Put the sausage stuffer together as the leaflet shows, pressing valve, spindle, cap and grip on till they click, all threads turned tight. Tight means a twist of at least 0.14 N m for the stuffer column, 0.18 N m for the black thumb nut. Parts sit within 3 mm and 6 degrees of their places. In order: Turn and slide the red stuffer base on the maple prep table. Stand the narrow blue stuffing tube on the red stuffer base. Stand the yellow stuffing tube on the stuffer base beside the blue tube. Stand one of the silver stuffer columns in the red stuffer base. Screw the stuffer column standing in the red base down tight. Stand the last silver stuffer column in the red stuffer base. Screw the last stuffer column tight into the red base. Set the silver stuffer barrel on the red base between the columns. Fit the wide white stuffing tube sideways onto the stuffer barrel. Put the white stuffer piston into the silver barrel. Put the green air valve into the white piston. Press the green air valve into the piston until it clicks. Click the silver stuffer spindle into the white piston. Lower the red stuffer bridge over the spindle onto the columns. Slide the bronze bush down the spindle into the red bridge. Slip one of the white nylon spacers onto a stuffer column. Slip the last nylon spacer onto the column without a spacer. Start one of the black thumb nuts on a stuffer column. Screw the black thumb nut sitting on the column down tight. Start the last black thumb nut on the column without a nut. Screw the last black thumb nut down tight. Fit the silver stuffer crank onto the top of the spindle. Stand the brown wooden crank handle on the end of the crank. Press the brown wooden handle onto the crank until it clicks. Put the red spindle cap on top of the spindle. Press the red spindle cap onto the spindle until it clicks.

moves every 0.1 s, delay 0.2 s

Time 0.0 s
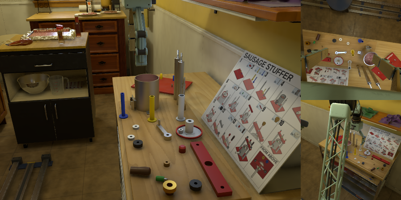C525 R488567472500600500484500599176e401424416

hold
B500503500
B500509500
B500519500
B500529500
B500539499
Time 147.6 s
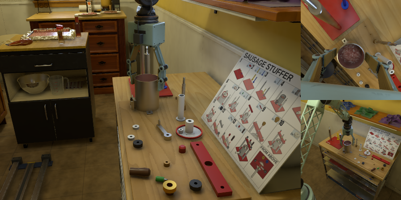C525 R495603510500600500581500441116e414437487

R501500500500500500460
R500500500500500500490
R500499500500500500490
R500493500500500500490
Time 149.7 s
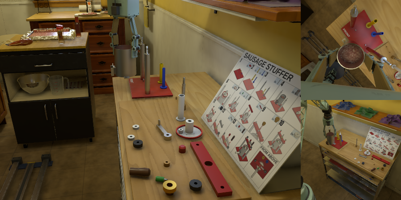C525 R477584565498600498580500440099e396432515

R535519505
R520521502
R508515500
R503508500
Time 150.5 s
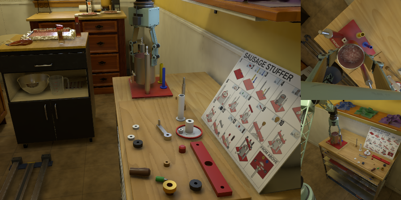C525 R492596568500600500579500439099e409444518

hold
hold
R500498500499500501500
R500499500497500502500
R501501500
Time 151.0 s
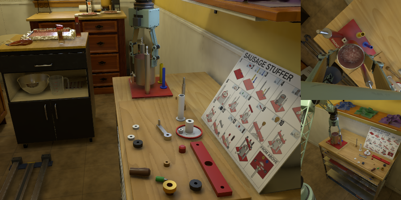C525 R492597568499600499579500439099e409445519

R500501500
R500501500
R499502500
R500504500
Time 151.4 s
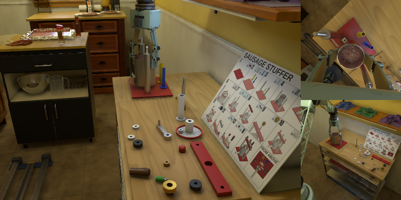C525 R492599568498600497579500439099e410447520

R500505499
R500503500
R500500500
hold
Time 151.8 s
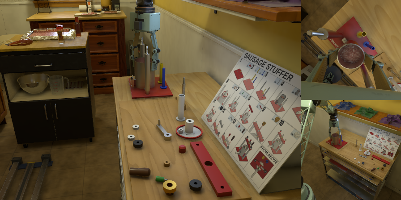C525 R492602568498600497579500439099e412449521

hold
R500500500500500500510
R500500500500500500509
hold
hold
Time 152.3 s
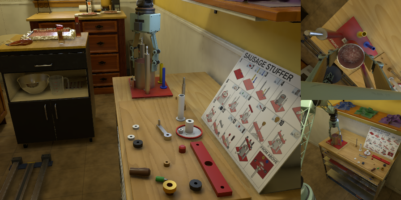C525 R492602568498600497579500439100e412449521

R500496499
R500487500
R500475501
R500464501
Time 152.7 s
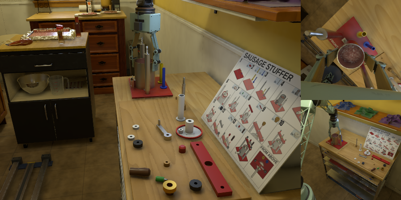C525 R493601568498600497579500439109e411448520

R502456497499497500460
R504451489497491498460
R507453478496486496460
R509457468495482495460
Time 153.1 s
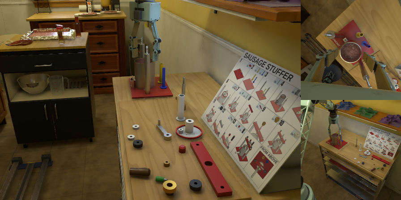C525 R493582566500600496583498444106e405440516

R511462459493479494460
R512467456492477494467
R512473453490475494500
R513481448488474494500
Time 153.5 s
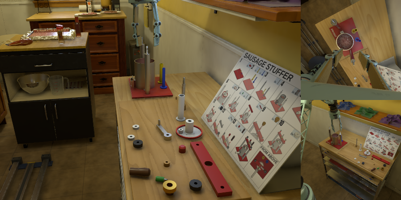C525 R497565550511599490595487472050e396429507

R514494446486473494500
R514507446485472494500
R514520449484472494500
R512529453483473495500
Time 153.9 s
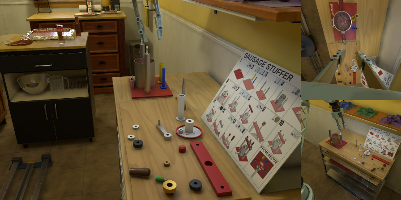C525 R502561530523596482597478508046e390423499

R512535456482475496500
R511540459481476496500
R511542463482478497500
R511542465483480498500
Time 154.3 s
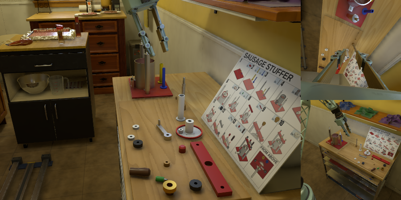C525 R508575508539587471582481554046e394424497

R513542467485482498500
R514542469486485498500
R514537475489489499500
R512528483492493499500
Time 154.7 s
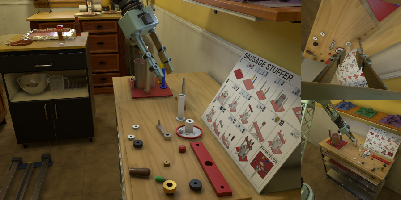C525 R512590496548580465566492575046e404432497

R508518490496496499500
R505511495
R503507497499500500500
hold
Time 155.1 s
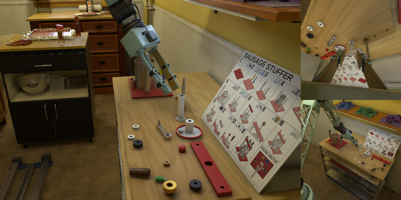C525 R517600489552577463559500581046e412438497

hold
hold
R505507497
R510515493
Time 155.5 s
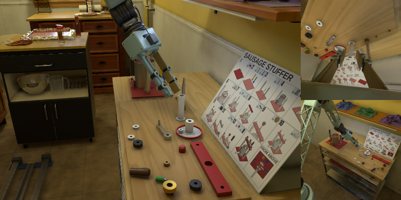C525 R517601488552576462559500581046e412439497

R516525488
R518527487
R516522490
R510513493501499500474
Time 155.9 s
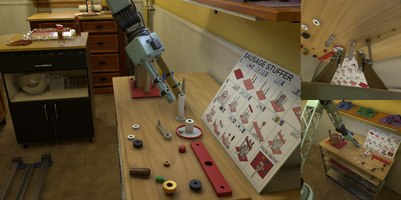C525 R523610484551577462559501581046e420446496

R504505497
hold
R500500501500500499500
hold
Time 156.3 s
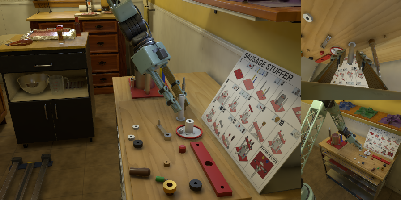C525 R526614482551577463559500581037e423448495

hold
R500498501
R499492501499498500496
R496485502497496501500
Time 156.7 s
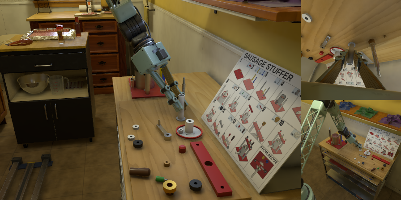C525 R526614482552577463559500581022e423448495

R486479507493490503500
R474477513489483506500
R464479517484477508500
R459486519480473511500
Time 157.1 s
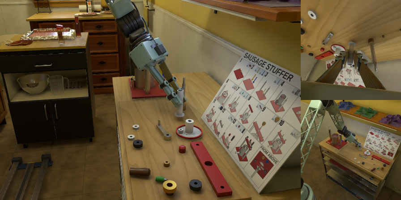C525 R522607484554576463549507587022e416441496

R459493520478471512500
R460496520478471512500
R463498518478471512500
R464498517477470512500
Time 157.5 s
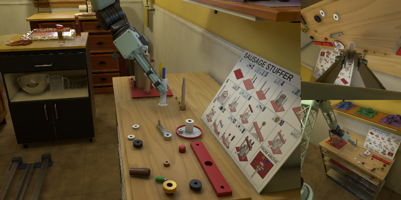C525 R505601493558573465508537592022e405434501

R465499517478470512500
R466500517478470511500
R468500517477470510500
R469500518477470510500
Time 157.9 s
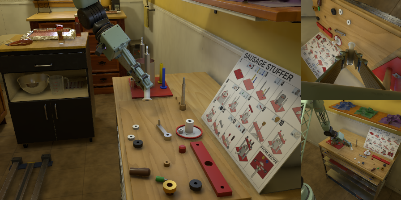C525 R489600502562572469458564564022e397430507

R470500519478470509500
R471499520478470509500
R473499522478469508500
R474499524478469507500
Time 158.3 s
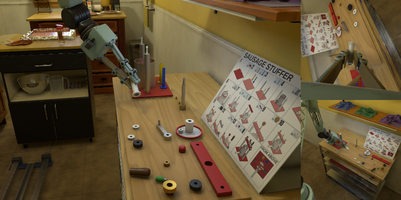C525 R476600510566571474430570515022e390427512

R475499526478469506500
R477499529478469505500
R480499531479469504500
R483499534479468503500
